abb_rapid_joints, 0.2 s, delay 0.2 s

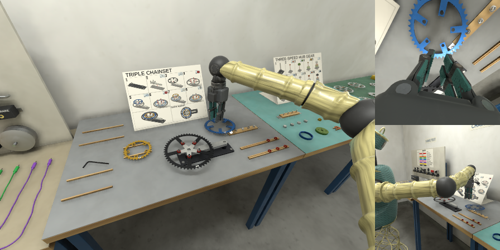R joints 98 32 90 87 -81 -99 -81, 808 -97 950, -8 -4 -100, -67 -74 8, 24. Torso joints 520. Base. Camera 137 4 1384, 81 5 -59, 6 -100 0
MoveAbsJ [98.3,31.5,90.3,87.1,-80.9,-99.4,-81.5], vmax, fine, tool0;
g_MoveTo 24.0;
Set_torso [519.8];
Set_base [0.0,0.0,0.0];

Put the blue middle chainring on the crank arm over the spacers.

MoveAbsJ [99.1,31.8,87.0,83.6,-79.7,-98.5,-122.7], vmax, fine, tool0;
g_MoveTo 23.9;
Set_torso [518.4];
